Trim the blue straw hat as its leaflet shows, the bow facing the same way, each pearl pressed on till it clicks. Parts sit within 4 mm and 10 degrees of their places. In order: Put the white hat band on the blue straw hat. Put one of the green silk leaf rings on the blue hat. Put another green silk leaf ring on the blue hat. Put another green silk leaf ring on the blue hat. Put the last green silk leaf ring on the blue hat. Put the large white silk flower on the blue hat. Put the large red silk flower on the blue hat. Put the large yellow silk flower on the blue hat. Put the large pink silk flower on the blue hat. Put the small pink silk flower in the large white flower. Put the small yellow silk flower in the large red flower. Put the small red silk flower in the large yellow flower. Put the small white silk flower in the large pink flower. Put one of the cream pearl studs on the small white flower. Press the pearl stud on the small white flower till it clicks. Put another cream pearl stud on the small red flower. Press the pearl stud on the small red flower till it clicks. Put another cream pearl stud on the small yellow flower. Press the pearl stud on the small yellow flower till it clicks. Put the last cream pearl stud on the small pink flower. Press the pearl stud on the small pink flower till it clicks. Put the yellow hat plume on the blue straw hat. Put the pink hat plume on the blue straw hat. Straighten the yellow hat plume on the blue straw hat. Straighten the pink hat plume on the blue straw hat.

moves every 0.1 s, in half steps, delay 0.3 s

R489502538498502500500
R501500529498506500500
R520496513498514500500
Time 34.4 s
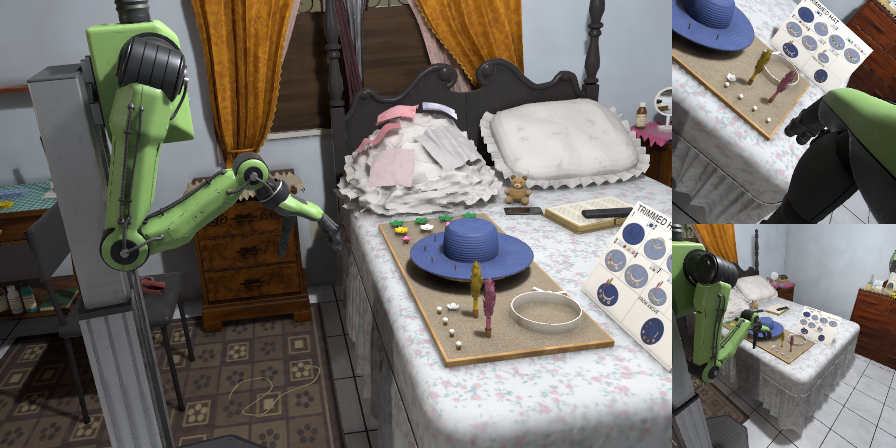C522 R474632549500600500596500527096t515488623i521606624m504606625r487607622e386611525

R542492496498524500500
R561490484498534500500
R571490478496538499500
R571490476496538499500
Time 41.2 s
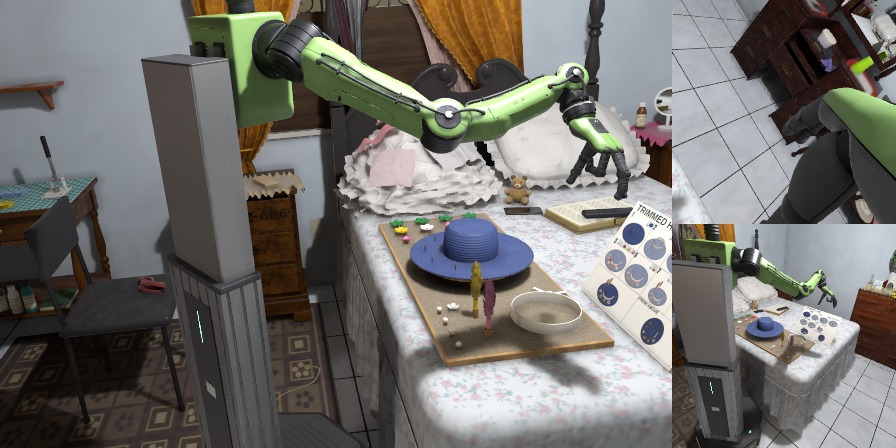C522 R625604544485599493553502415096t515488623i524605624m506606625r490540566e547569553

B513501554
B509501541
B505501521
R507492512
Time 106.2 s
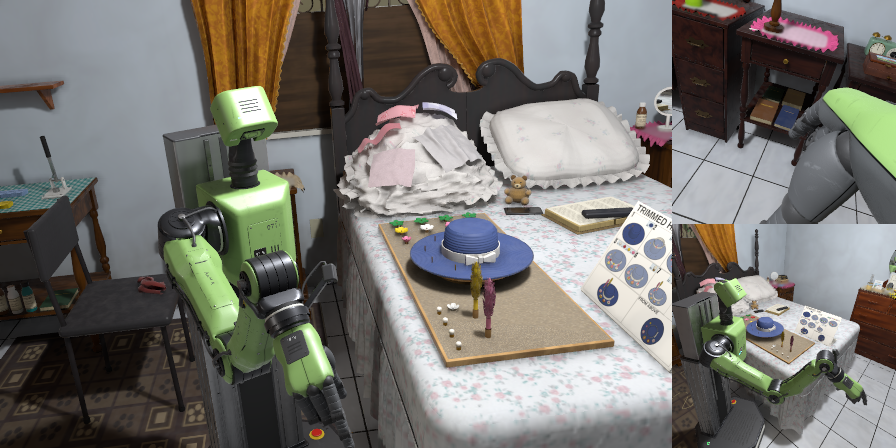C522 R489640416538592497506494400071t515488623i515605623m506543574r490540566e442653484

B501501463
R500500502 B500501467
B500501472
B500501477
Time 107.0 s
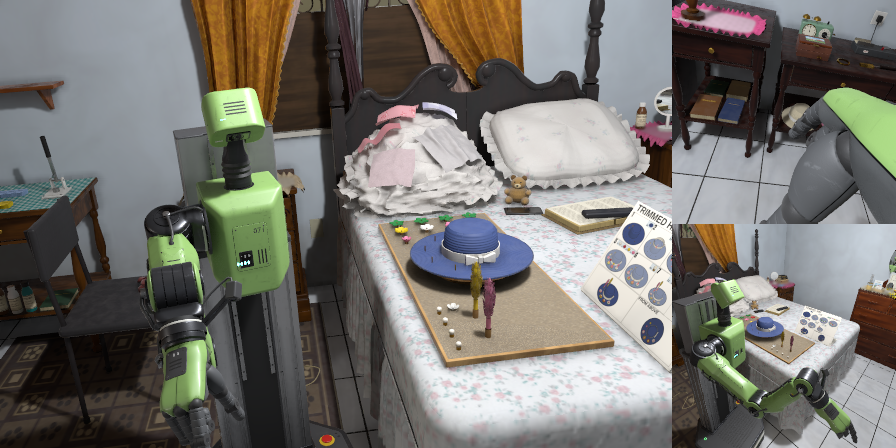C522 R451640408537592489485494401071t515488623i515605623m506543574r490540566e420653484

B498501499
B495501501
B490501501
B484501501
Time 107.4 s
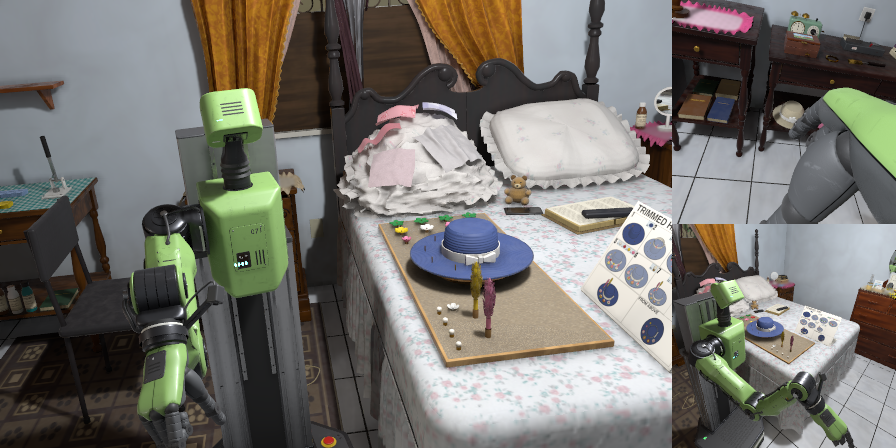C522 R445640407536592488482494402071t515488623i515605623m506543574r490540566e416653484

B478501501
B473501501
B468501501
B463500501
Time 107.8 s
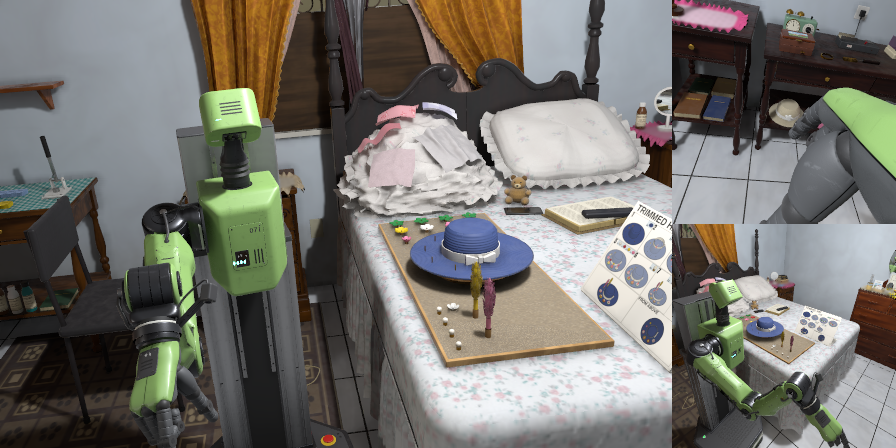C522 R441640410536593488480494402071t515488623i515605623m506543574r490540566e413653488

B458500501
B451500496
B446500494
B443499494
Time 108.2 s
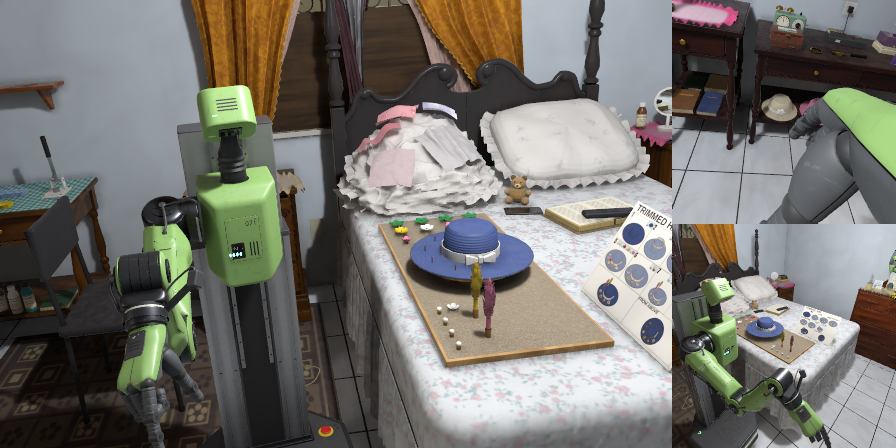C522 R433640422536592487478494403071t515488623i515605623m506543574r490540566e408653500

B440499492
R500502502500500500500 B437499490
B433499487
R497498505 B430499485
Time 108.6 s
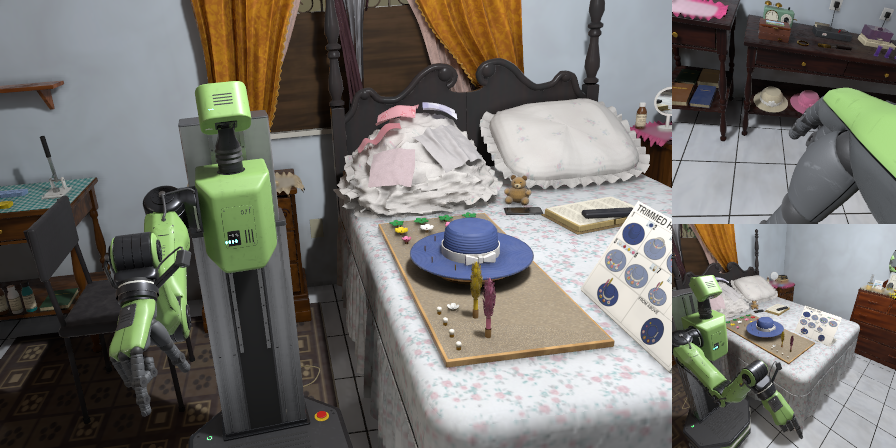C522 R423640444535592485475494403071t515488623i515605623m506543574r490540566e400653522

B426499483
B424500480
B424500479
B424500478
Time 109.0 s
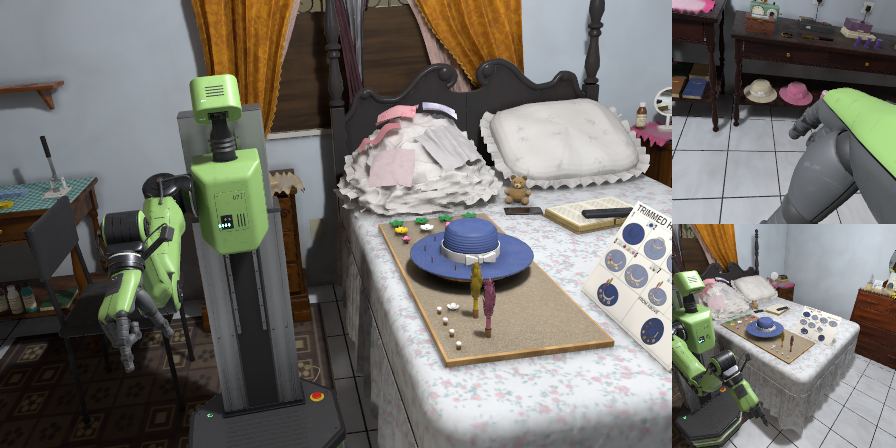C522 R407638471535592483471494404071t515488623i515605623m506543574r490540566e390653549

B422500478
R505500503 B421501478
B421501478
B422501478
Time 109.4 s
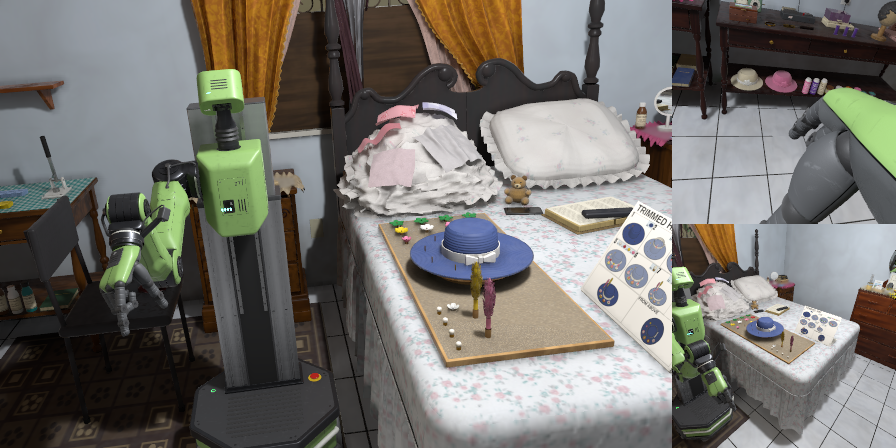C522 R396640502534592482466494406071t515488623i515605623m506543574r490540566e380653582

B423501479
B423501479
B425501480
B427501481
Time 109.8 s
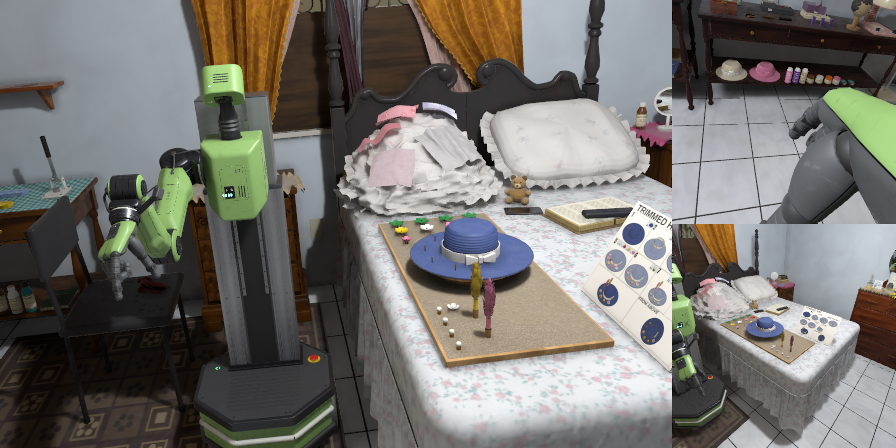C522 R382639535533592480461494408071t515488623i515605623m506543574r490540566e371653616

R500502500 B431501482
R503504497 B433501483
B437501483
B440501484
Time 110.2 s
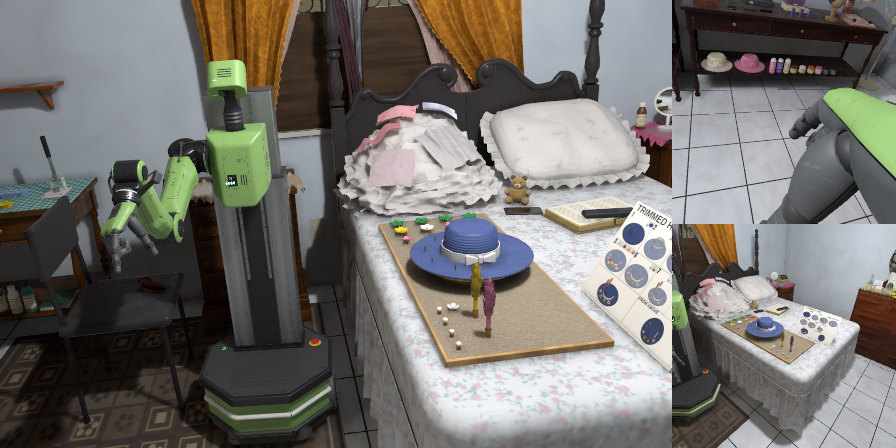C522 R371639568531592478455494411071t515488623i515605623m506543574r490540566e365653649

B444501486
B449500488
B453500489
B458500489
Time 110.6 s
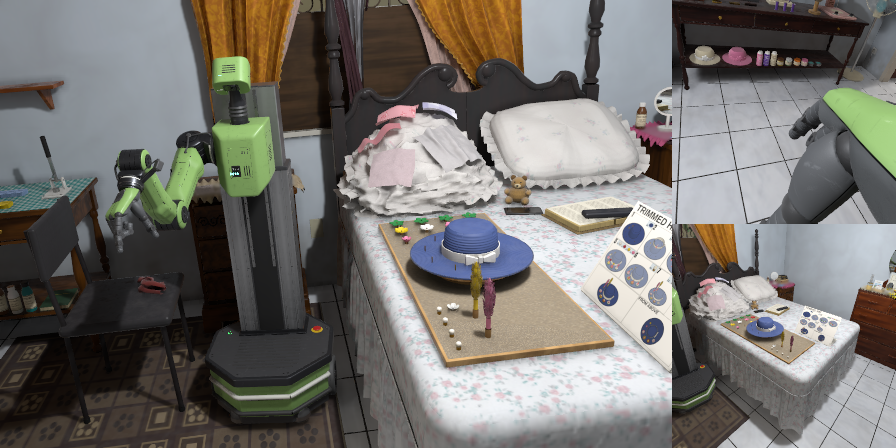C522 R363639596530592477451494413071t515488623i515605623m506543574r490540566e361653678

B463500489
B469500491
B474500492
B480500494
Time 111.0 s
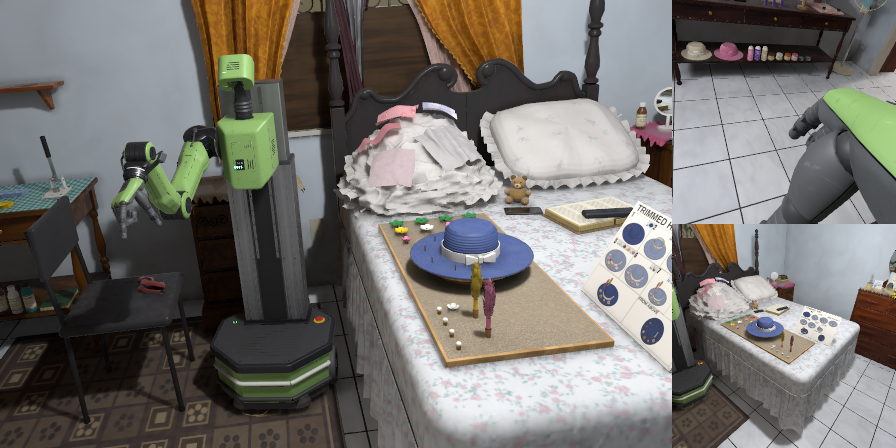C522 R359639617530592476449494414071t515488623i515605623m506543574r490540566e359653699

B486500496
B492500498
B496500501
B500500505
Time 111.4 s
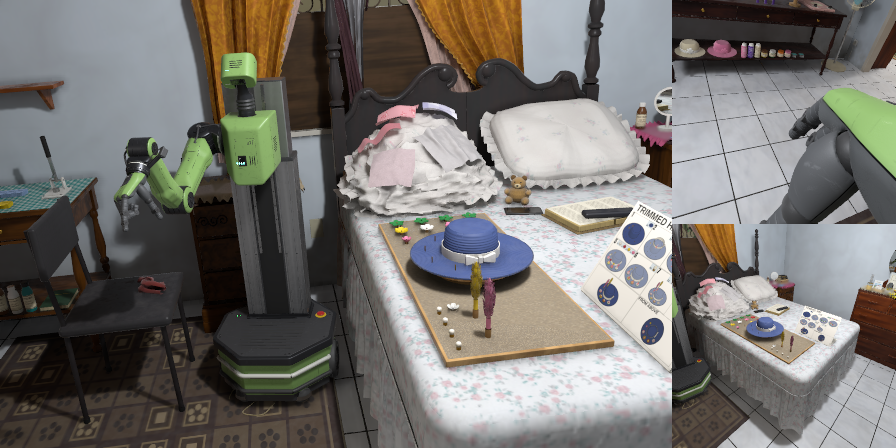C522 R356639630529592475447494416071t515488623i515605623m506543574r490540566e358653711

B501500511
B501500518
B501500525
R502502500 B502500531
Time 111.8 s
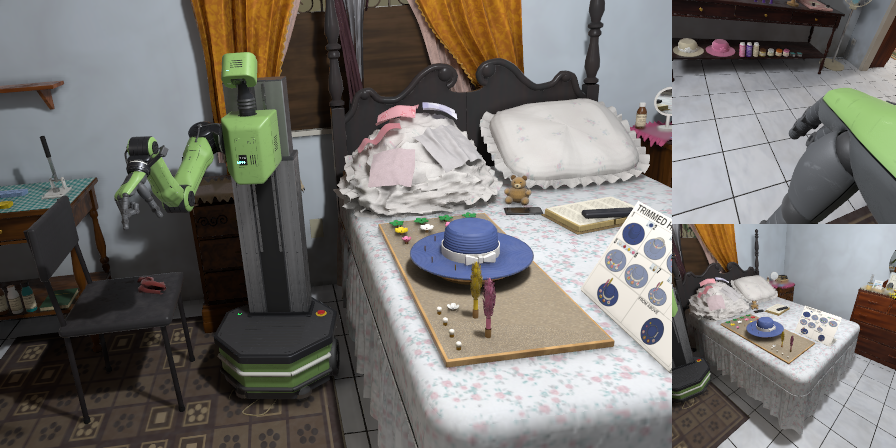C522 R356640632529592475446494416071t515488623i515605623m506543574r490540566e358653713

B503500537
R502504499 B503500543
B503500549
B504500555
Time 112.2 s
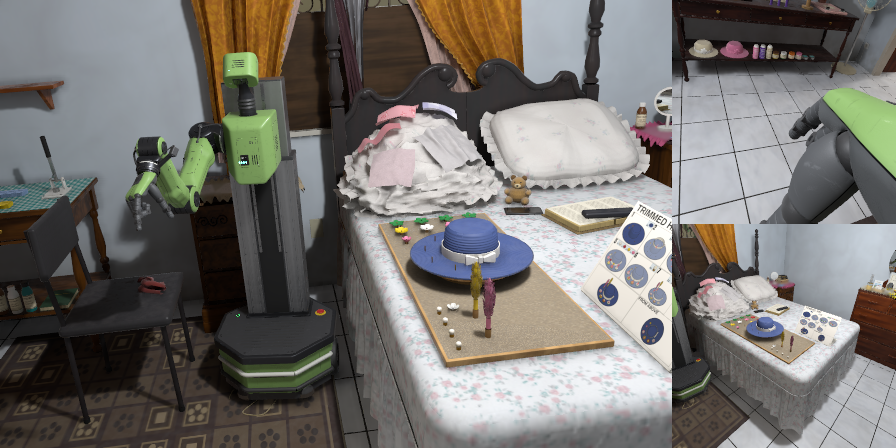C522 R367639628531592477452494413071t515488623i515605623m506543574r490540566e364653710

B504500560
R502502499 B504500564
B504500569
B505500572
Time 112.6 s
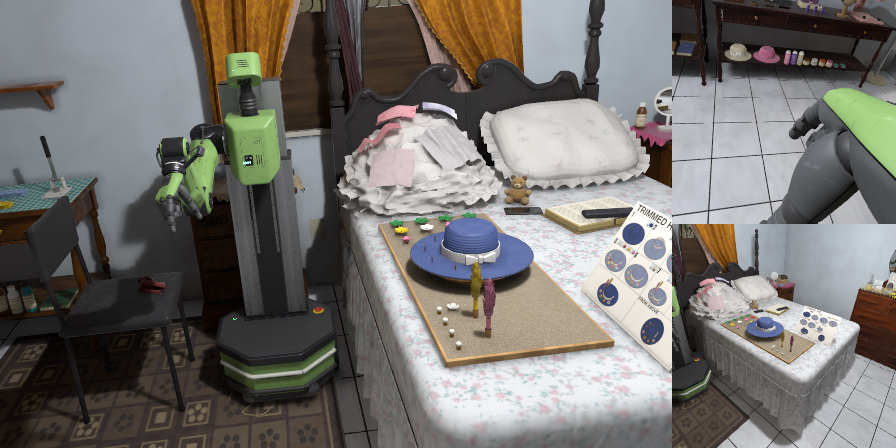C522 R391640623534592481464494407071t515488623i515605623m506543574r490540566e377653703

B505500576
B505500580
B505500585
B506500586
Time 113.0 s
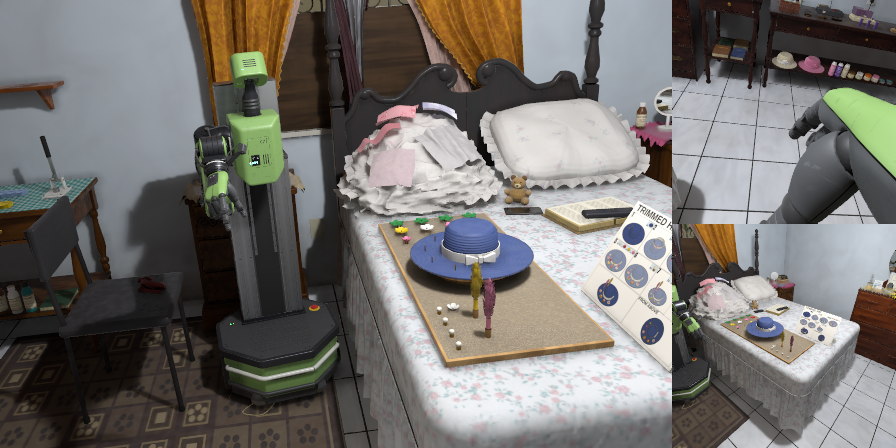C522 R427640620536592488483494402071t515488623i515605623m506543574r490540566e397653697

B506500588
R502502500 B506500590
B506500592
B506500592
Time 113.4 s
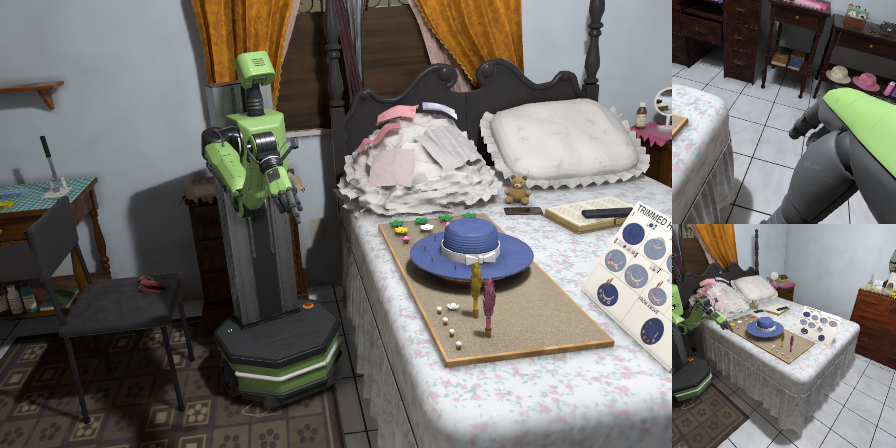C522 R469640627538592497506494400071t515488623i515605623m506543574r490540566e423653694

B506500593
B506500592
B506500591
B506500589
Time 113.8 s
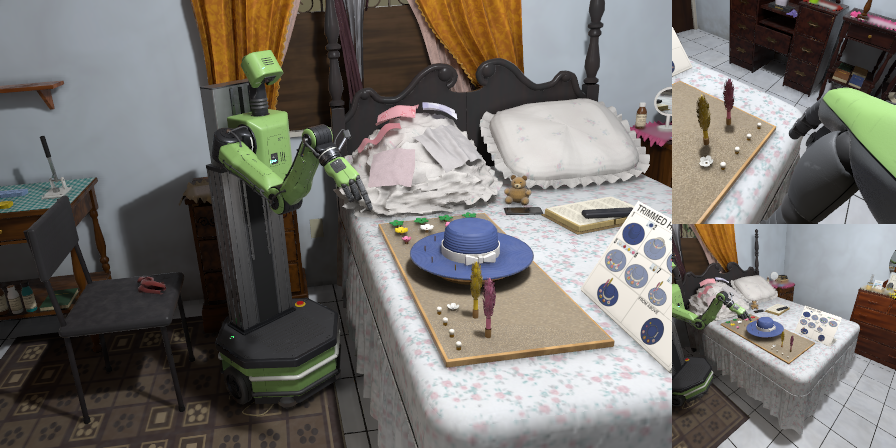C522 R513640645538592507531494405071t515488623i515605623m506543574r490540566e451653698

B506500588
B506500585
B506500582
B505500579
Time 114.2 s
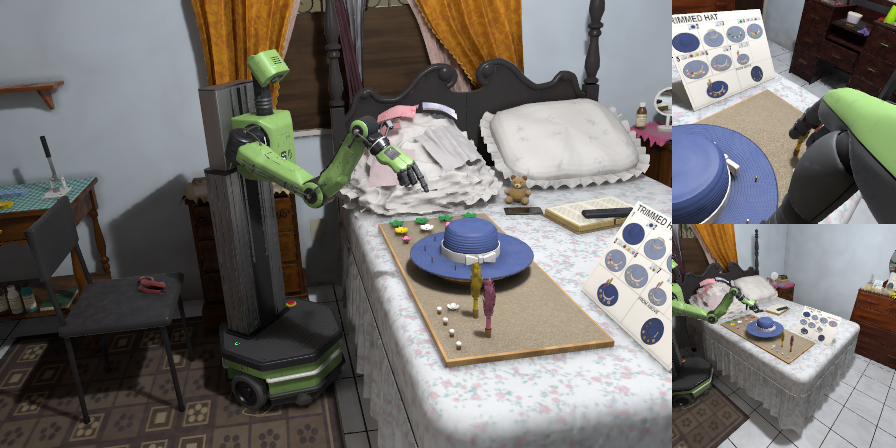C522 R550640674535592516554494416071t515488623i515605623m506543574r490540566e477653710

R498502500 B505500575
B505500571
B505500566
B504500561
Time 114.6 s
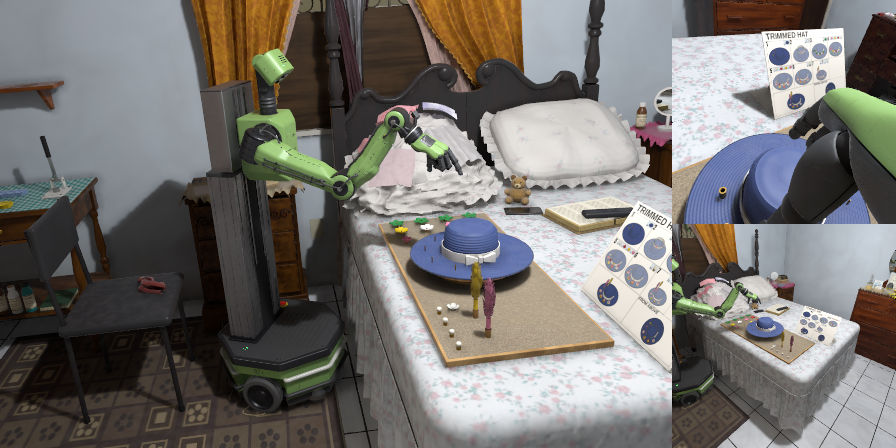C522 R577640707530592524572494431071t515488623i515605623m506543574r490540566e497653725

B504500556
R498500500 B504500550
B503500544
R499502498 B502500538
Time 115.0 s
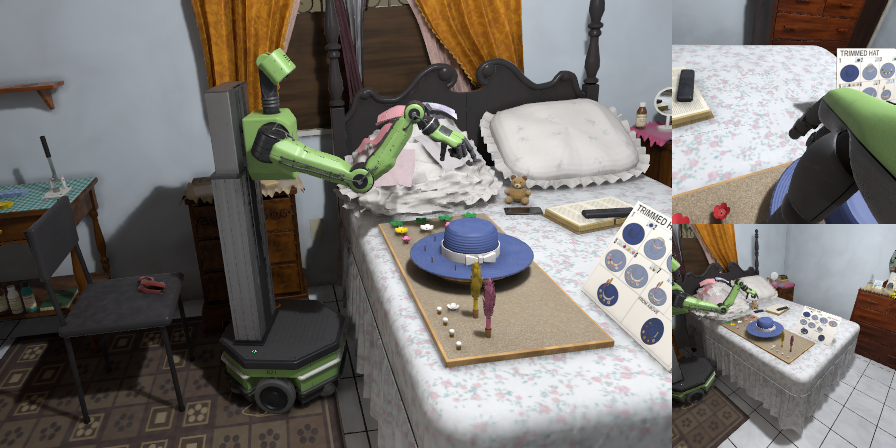C522 R593640739525592529584494446071t515488623i515605623m506543574r490540566e511653741

B502500532
B502500525
R500502500 B502500518
B501500512
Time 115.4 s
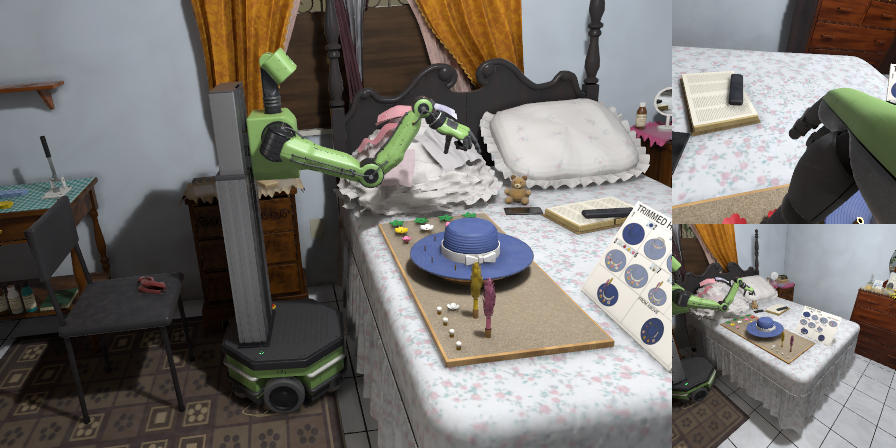C522 R600640761521592532590494457071t515488623i515605623m506543574r490540566e518653753

R499502498
hold
hold
hold
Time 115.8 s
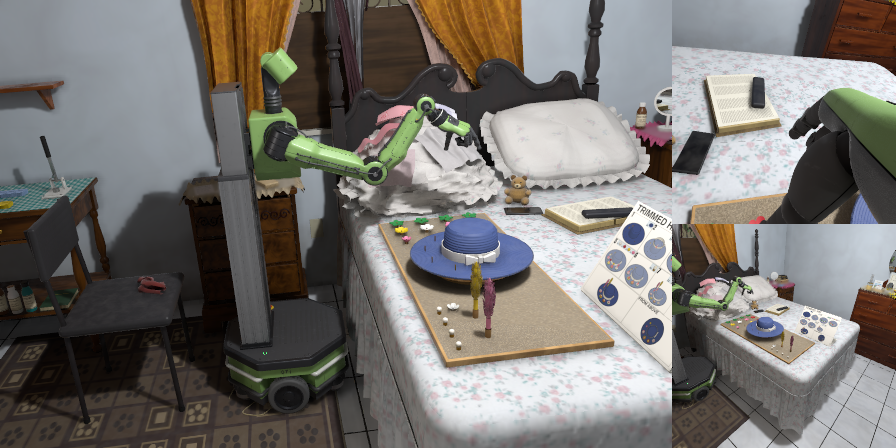C522 R602640772519592533592494462071t515488623i515605623m506543574r490540566e521653759

hold
R500502500
hold
hold
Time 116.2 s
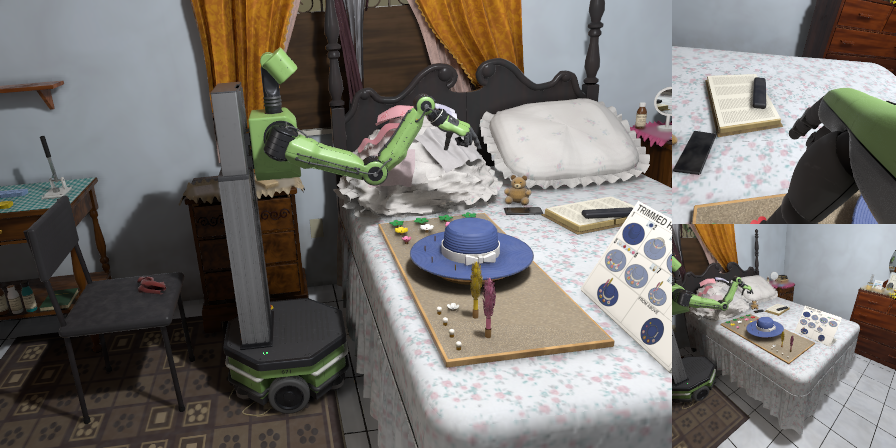C522 R602640772519592533592494462071t515488623i515605623m506543574r490540566e521653759

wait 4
R500502502
hold
R496506501t500504501i500488502
R481522504500498500500t500511501i500482502
R459540507t500513501
R440558511500496500500t500513500i500494500
R427568512500494500500t500502500i500497500
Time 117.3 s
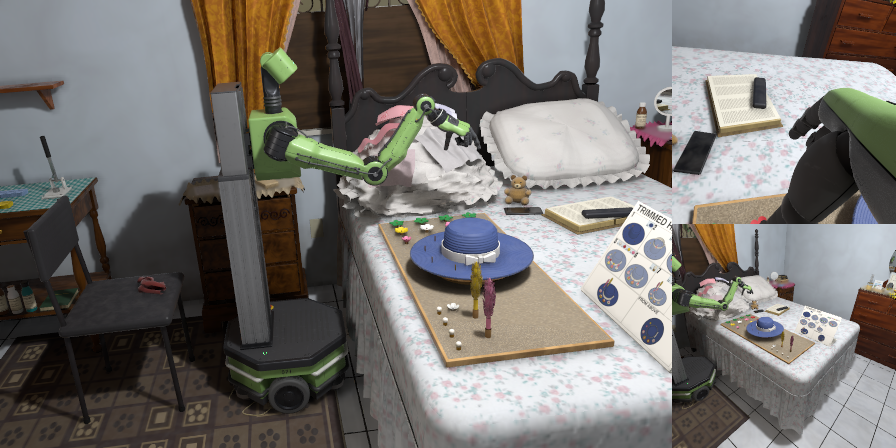C522 R601640772519592533592494462069t515489623i515603624m506543574r490540566e521653759

R423576515500494502500t500509501i500489500m500500498r500500498
R420578516500492502500t500504500i500496500m500500499r499500500
R420578516500492502500t500513500i500491500m500500498r500500498
R420578516500492502500t500499499i500506500m500500501r500500501
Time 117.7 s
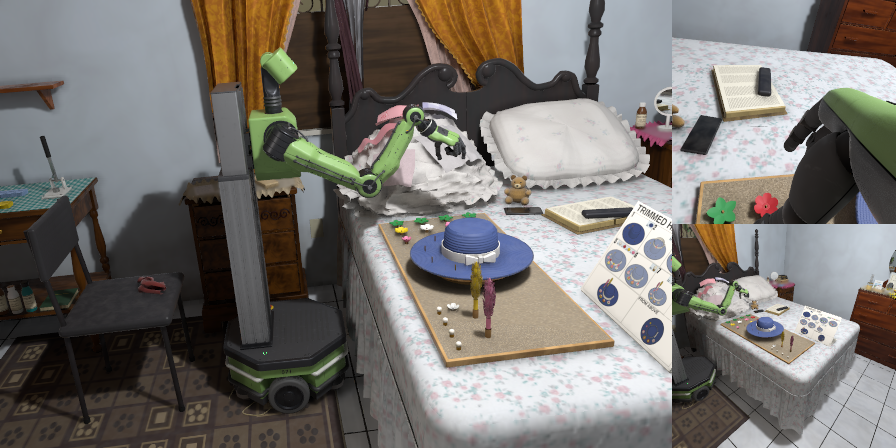C522 R590650774519592533593494465048t515503624i515588625m506543574r490540566e514667760

R420576516500492502500
R420578516500490502500
R423578515500490502500
R423578515500490502500
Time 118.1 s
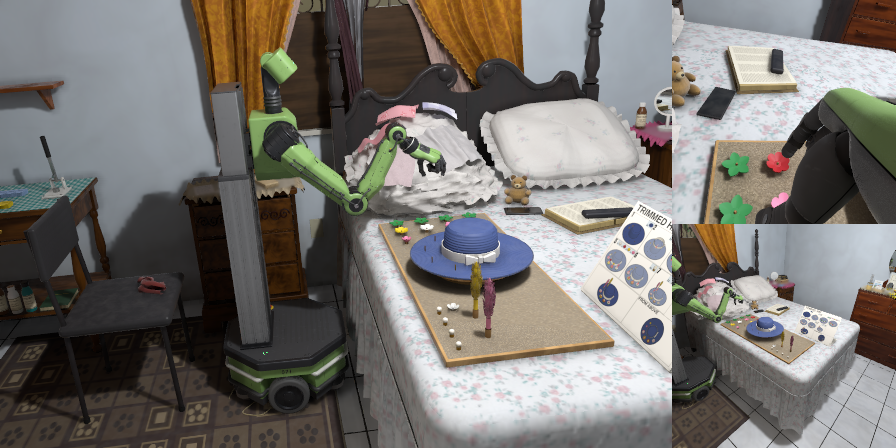C522 R574665777517592534595494470035t515511625i515580626m506544573r490540565e501683762

R425580515501492502500
R429584514502492500500
R435588514500494500500
R444588510500494502500
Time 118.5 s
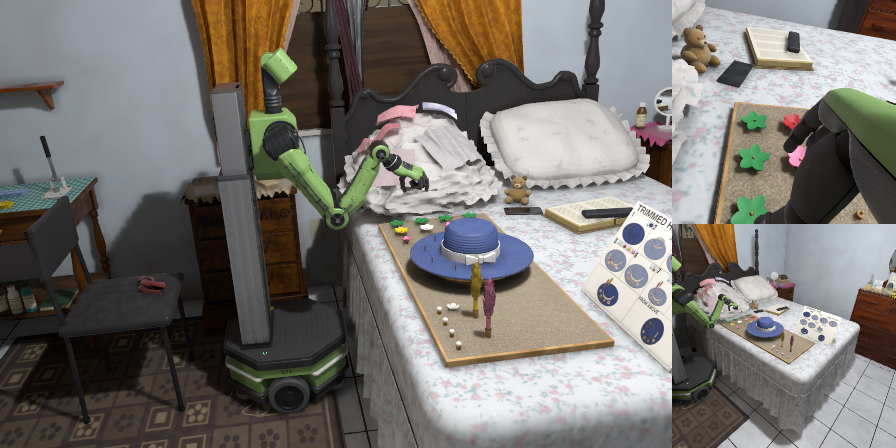C522 R558681780514593535597495476044t515506624i515587625m506544574r490540566e482696765

R461584507500498502500
R481576504
R494562501500502500500
R500542500
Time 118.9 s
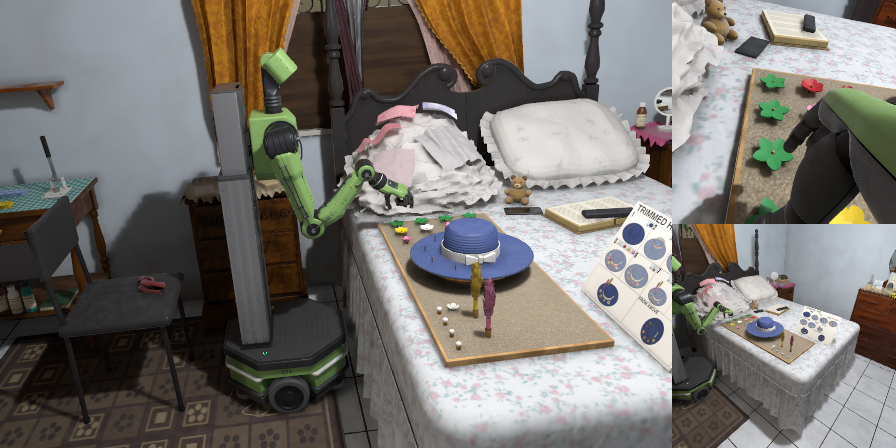C522 R544698782512593536598495481044t515506624i515587625m506544574r490540566e459704768

R500522500
R500510500
hold
R500502498
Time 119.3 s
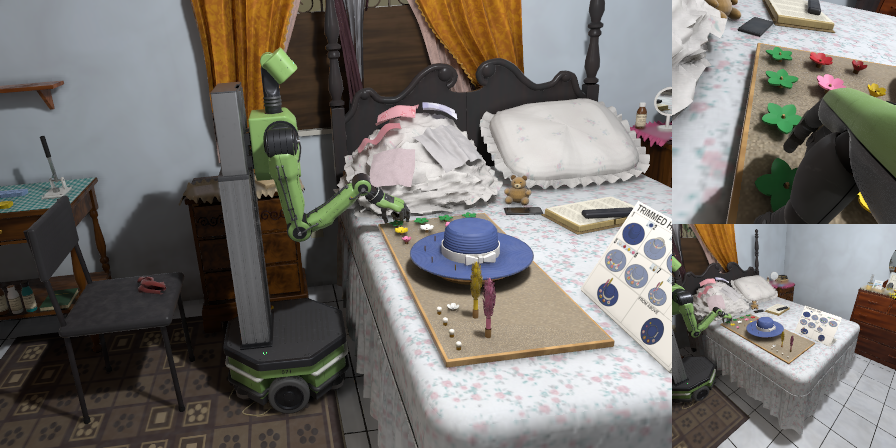C522 R542710783512593536598495480044t515506624i515587625m506544574r490540566e449706768

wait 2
R499502498
hold
R499502498
hold
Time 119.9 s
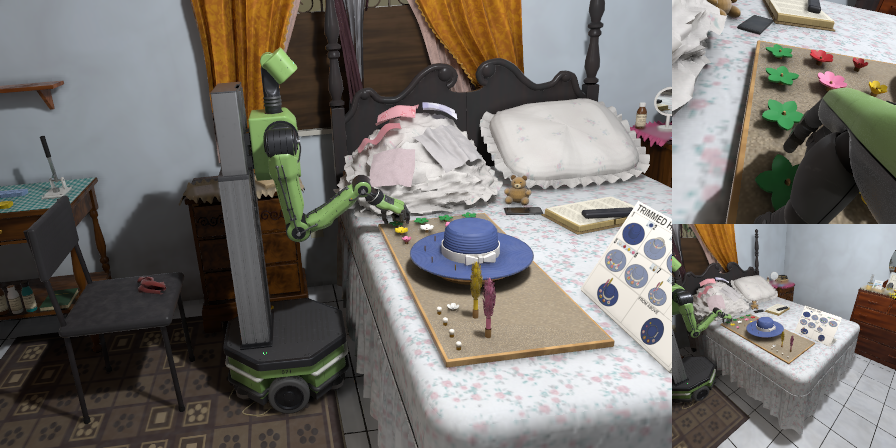C522 R542711783512593536598495480044t515506624i515587625m506544574r490540566e448706768

hold
Rt500510500i500492500
R502502499t500513500i500488500
Rt500513500i500488500
Rt500510500i500488500
R500504498500500500500t500508500i500488500
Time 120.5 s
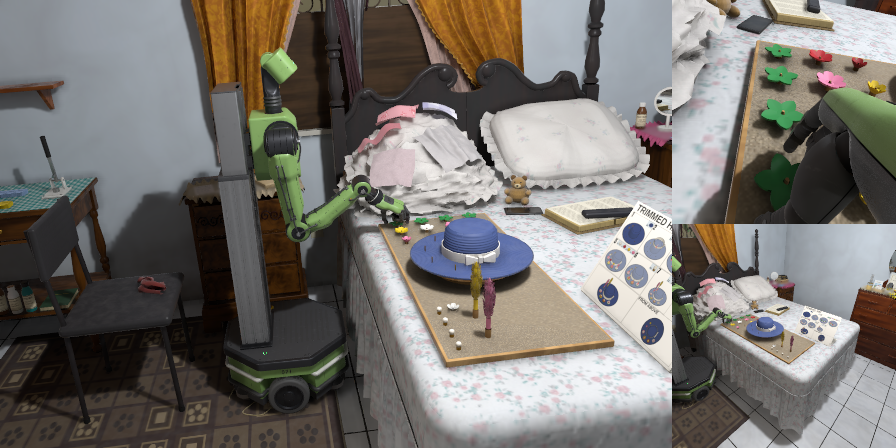C522 R541711783512593536598495480042t515507624i515586626m506544574r490540566e448706768

Rt500498500i500498500
Rt500505499i500493498m500500498r500500498
R500502500m500500497r500500497
Ri500494499m500500497
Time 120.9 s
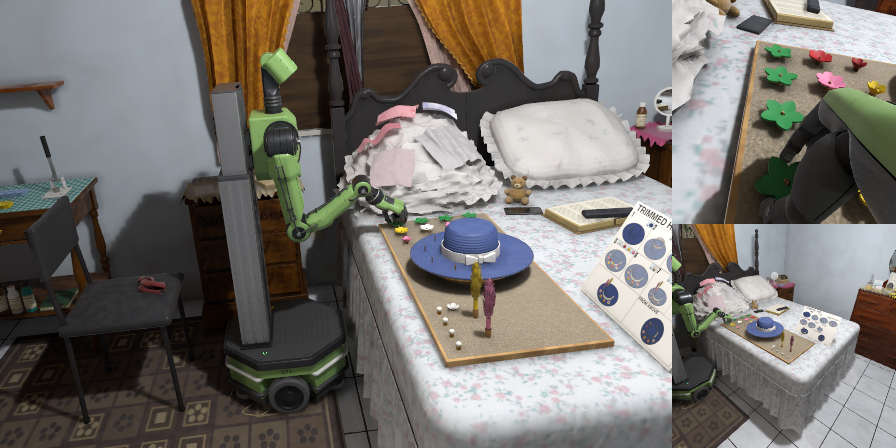C522 R542711783512593536598495480023t515520624i515572626m506544574r490540566e449706768

Rt500503500m500500497r500500497
R500498498m500500497r500501498
R499480494r500501498
R497458485500504500500i501496499
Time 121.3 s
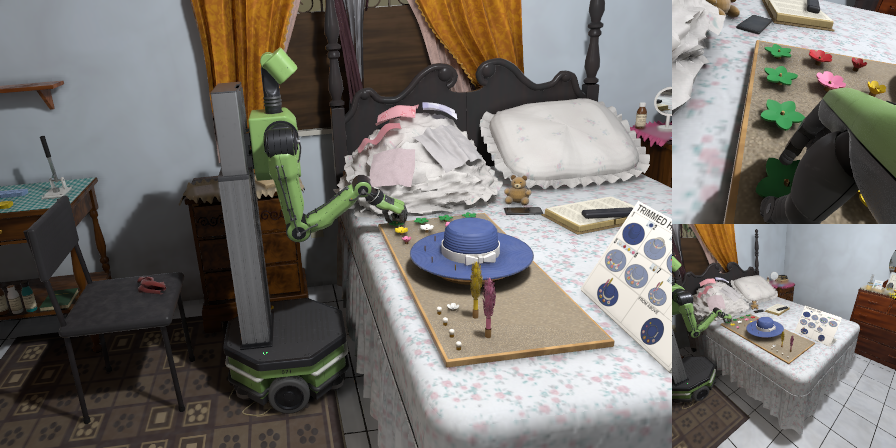C522 R542711783512593536598495480021t515521624i515569625m506544571r490540563e449706768

R492448455500514500500
R489452425500526500500
R487466409500534500500
R487476407500538500500i500498500
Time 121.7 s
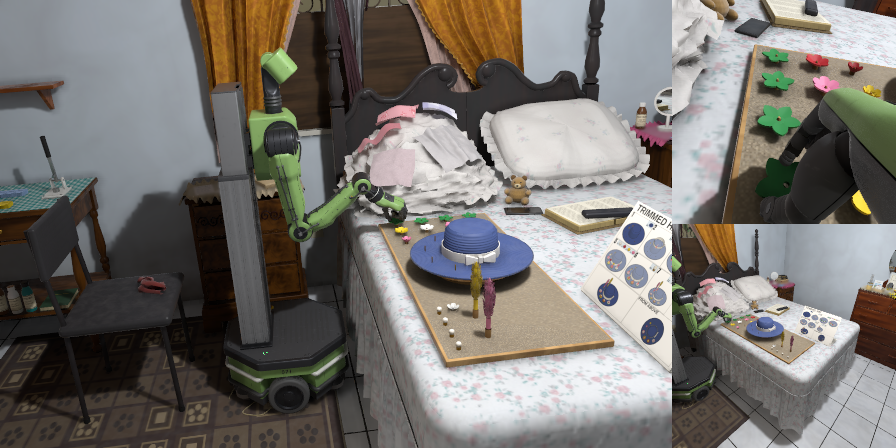C522 R542707781512593535598495479021t515521624i515569625m506544569r490541561e451706767

R487486409500538500500
R486490410500538500500
R488492413500538500500t500504499i500496499
R489492415500538502500
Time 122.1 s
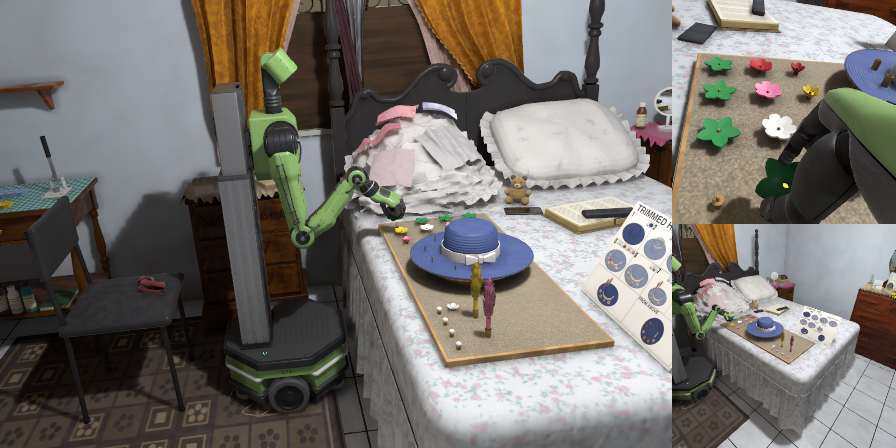C522 R539698765520593532591495458020t515521624i516568625m506544569r490541561e453706750

R491494418500538502500
R492496422498538500500
R493496424498536500500
R497496427498538500500
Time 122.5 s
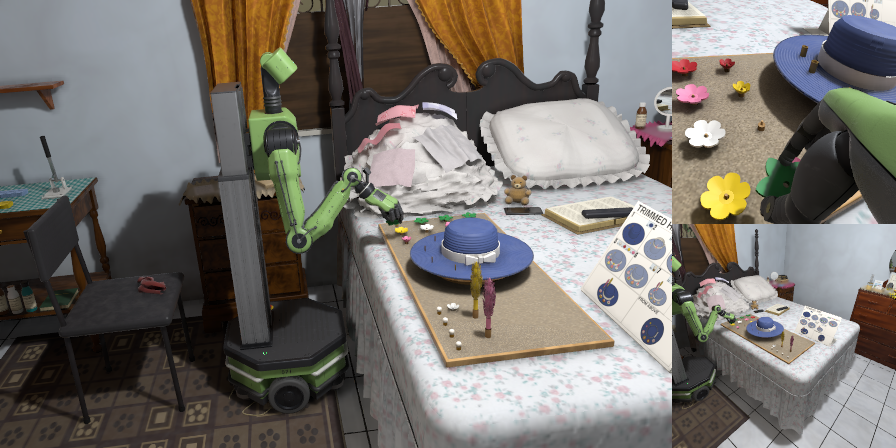C522 R537696747528593526576495436020t515521624i515569625m506544569r490541561e452702729

R500496428500538500500
R504496431500538500500
R508496432500538500500
R512494433500538502500
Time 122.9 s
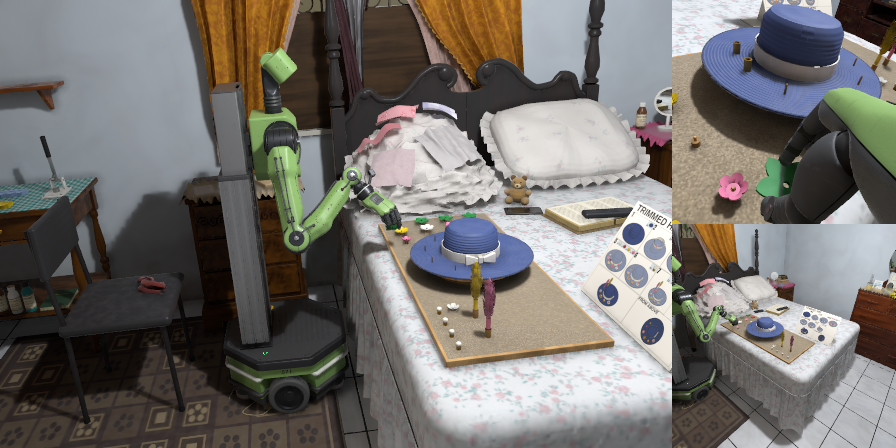C522 R535695731533593518557495418020t515521624i515568625m506544568r490541561e452696713

R514496431498538501500
R518496432498538500500
R521496429498538500500
R528494426498538500500
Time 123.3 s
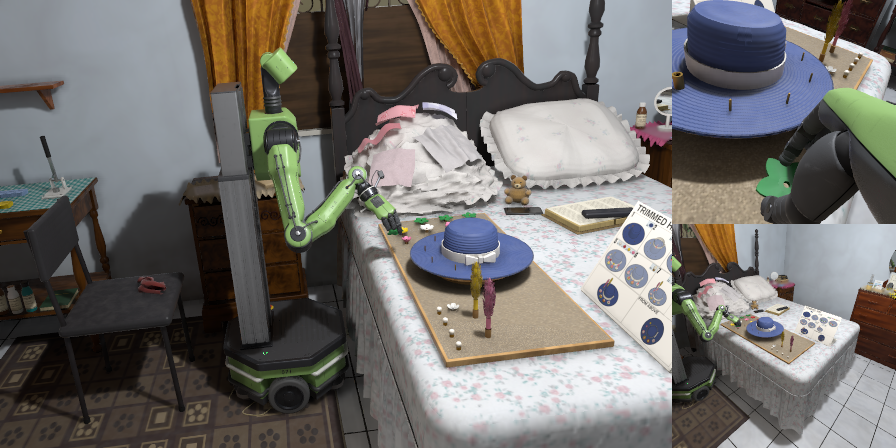C522 R537693717537593508533495406020t515521624i515568625m506544568r490541561e455690705

R535492420500536500500
R543492414500534500500
R552492408500530500500
R559492405498522500500
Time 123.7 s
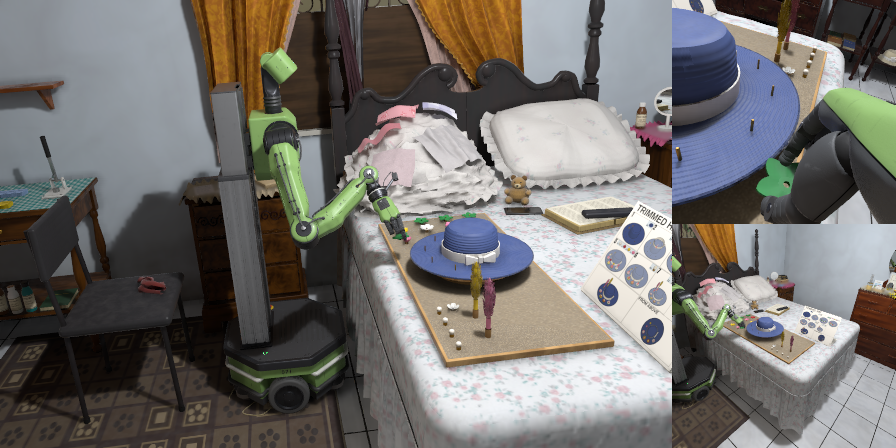C522 R541692702538593498507495400019t515522624i515568625m506544568r490541561e461685700

R563490406498514500500
R565492408
R565494408
R565496408498496500500
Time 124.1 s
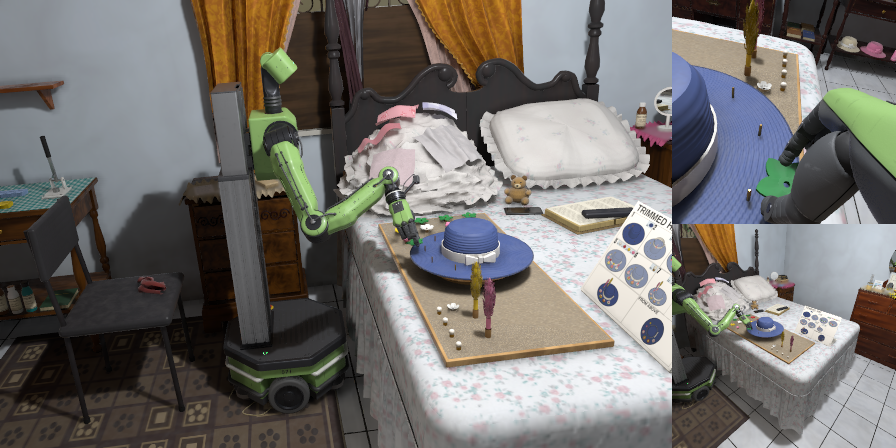C522 R551690683536593490486495401019t515522624i515568625m506544568r490541561e471679698

R564500412498490500500
R560506420498488500500
R546514437499488498500
R530520458499490498500
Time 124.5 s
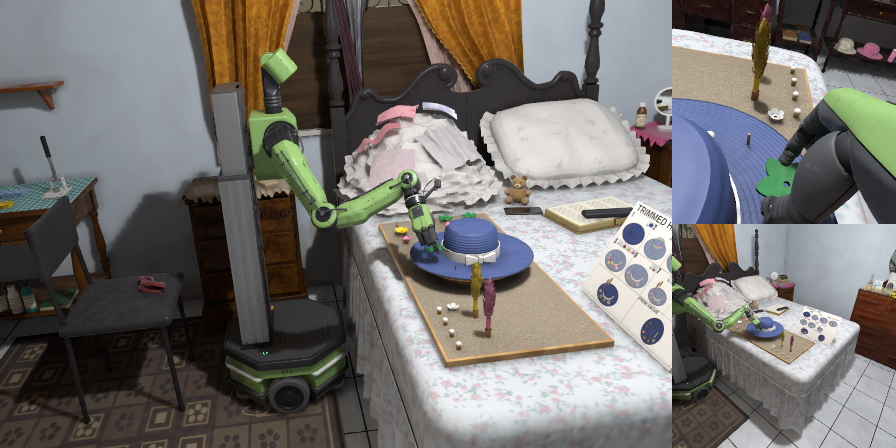C522 R564688664536593490483495402019t515522624i515568625m506544568r490541561e481672698

R515516479
R508508494
R502504500498498500500
hold
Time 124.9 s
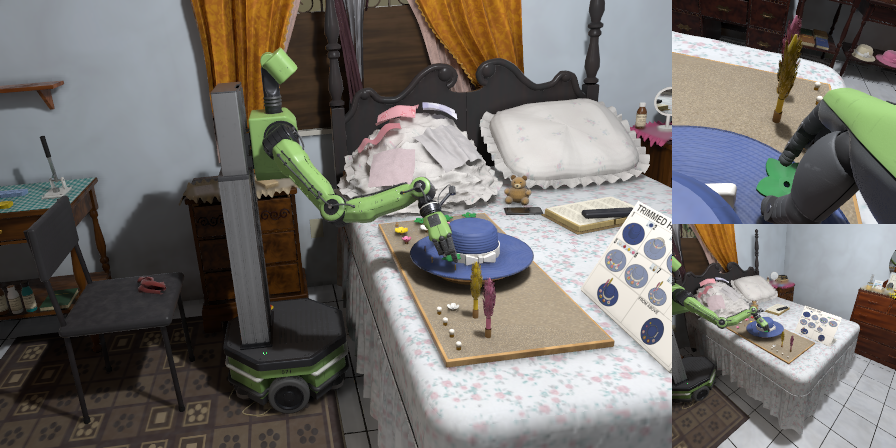C522 R573690650536593492490496401019t515522624i515568625m506544568r490541561e488666698

hold
R503506497
R505508495500498500500
R505508497
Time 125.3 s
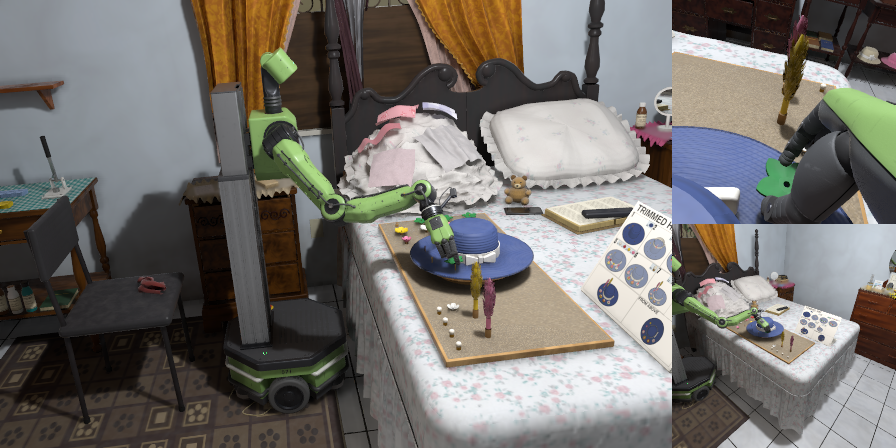C522 R574691650537593492492495400019t515522624i515568625m506544568r490541561e488666699

hold
hold
hold
hold
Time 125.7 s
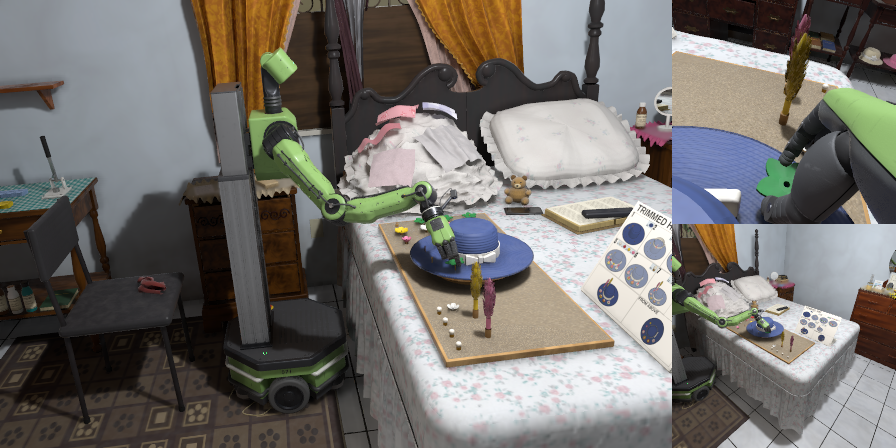C522 R575692649537593493493495400019t515522624i515568625m506544568r490541561e489666699

hold
hold
R500502502
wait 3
R500512500
R502520500500498500500
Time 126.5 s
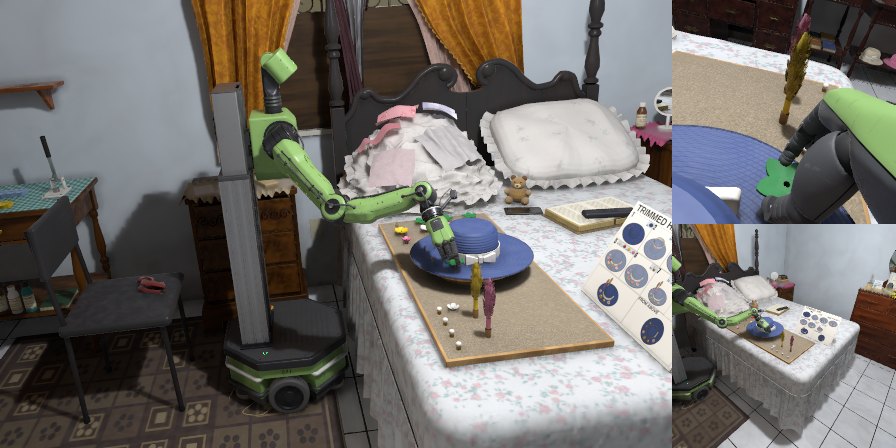C522 R575692649537593493493495400019t515522624i515568625m506544568r490541561e488666699

R502526500
R502522500
R500514500
hold
hold
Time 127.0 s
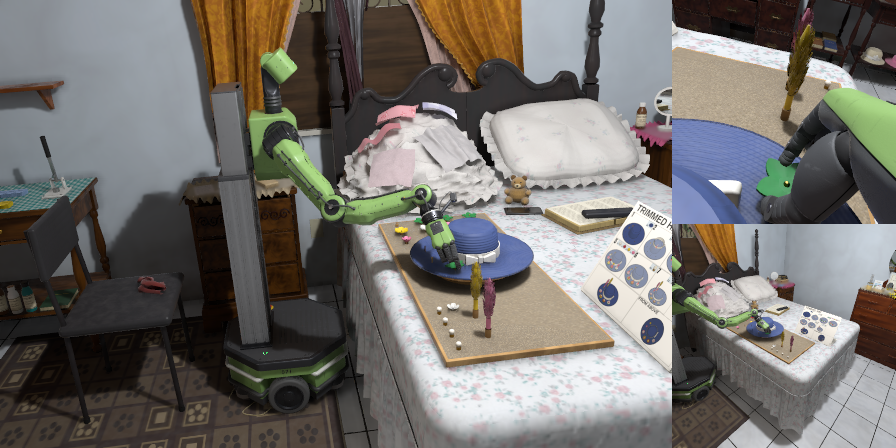C522 R575695649537593493494495400019t515522624i515568625m506544568r490541561e488667699

Ri500498500
Rt500501500i500499500
Rt500499500i500501500
Rt500497500i500502500
Rt500496500i500503500
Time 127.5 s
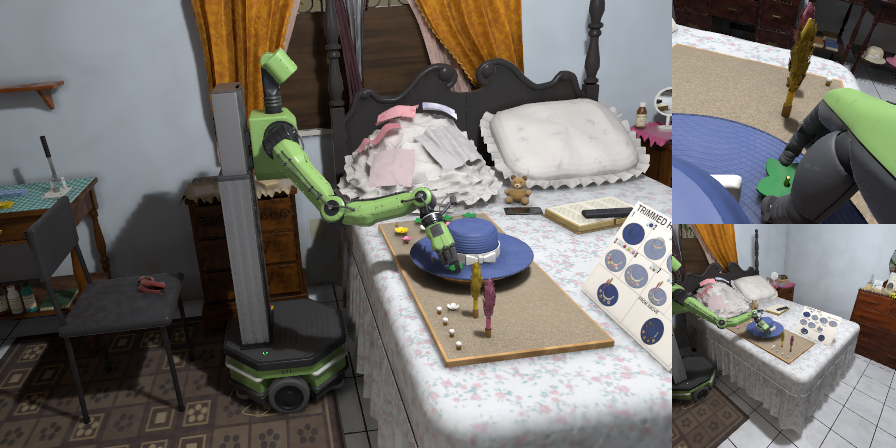C522 R575697649537593493494495400019t515522624i515568625m506544568r490541561e488668699

Rt500495500i500505500
Rt500488500i500514500m500500503r500499502
Rt500489500i500515500m500500504r500499504
Rt500491500m500500504
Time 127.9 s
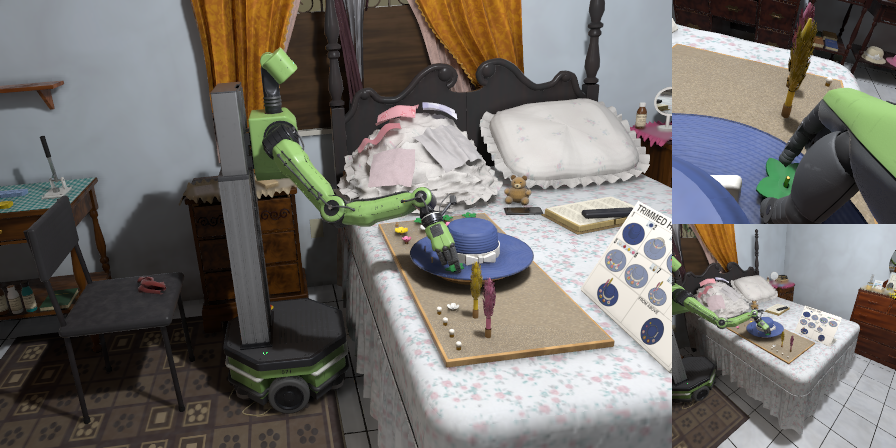C522 R574697649537593493494495400023t515519624i515570625m506544568r490541561e488668699

Rm500500503r500500503
Ri500502500
hold
Rr500500501
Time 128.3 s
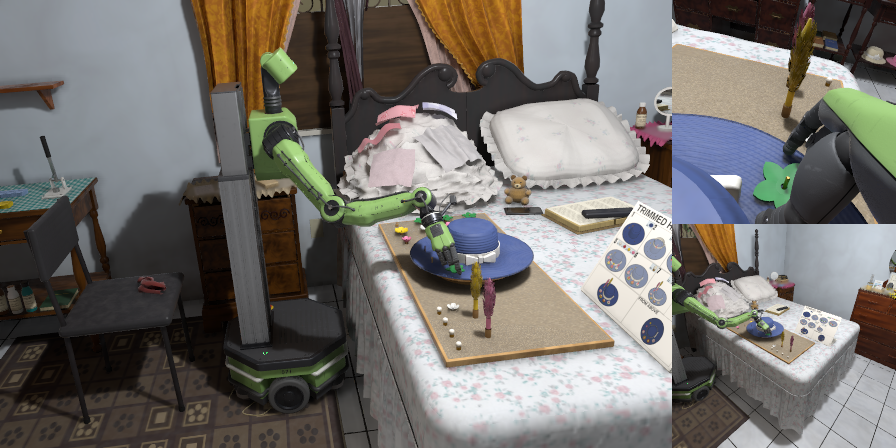C522 R574697649537593493494495400041t515508624i515585625m506543572r490540564e488668699

hold
R502498500
R502476500
R502450500500502500500
R501418504500504500500
R500400508
